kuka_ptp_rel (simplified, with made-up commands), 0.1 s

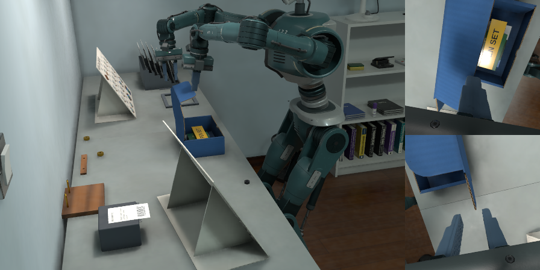R joints 103 38 -100 86 108 -83 -42, 519 -169 240, -1 17 -99, 100 -3 -1, 30. L joints 112 22 -104 100 100 -79 -16, 461 44 256, 17 0 -99, -99 2 -17, 0. Torso joints 415. Base. Camera 768 1681 786, -18 -90 -40, -98 21 -4

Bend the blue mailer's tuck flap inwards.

R: PTP_REL {A1 -0.20, A2 0.10, A3 -0.08, A4 0.08, A5 -0.12, A6 0.23, A7 -0.06}
L: PTP_REL {A1 -0.39, A2 2.58, A3 0.44, A4 -0.69, A5 1.08, A6 -1.08, A7 -3.57}
L: GRIP(30.0)
SET_torso({t1 1.9})
